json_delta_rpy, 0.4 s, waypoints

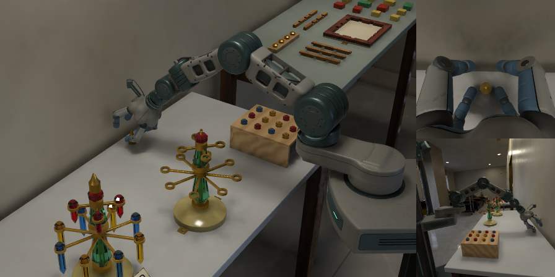R 734 -457 56, 53 -36 -77, -85 -28 -45, 61, tips 0 -40 157, 40 0 158, 0 40 157, -41 0 157. Base. Camera 561 1347 1142, -4 -85 -53, -100 4 2

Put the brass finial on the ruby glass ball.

{"arm": {"position": {"x": 1.5, "y": -1.1, "z": -21.7}, "rotation": {"roll": -0.1, "pitch": -0.1, "yaw": 0.0}, "grip": 0.24, "thumb": {"thumb_x": 0.0, "thumb_y": 12.6, "thumb_z": 0.0}, "index": {"index_x": -12.4, "index_y": 0.0, "index_z": 0.0}, "middle": {"middle_x": 0.0, "middle_y": -11.4, "middle_z": 0.0}, "ring": {"ring_x": 12.4, "ring_y": 0.0, "ring_z": 0.0}}}
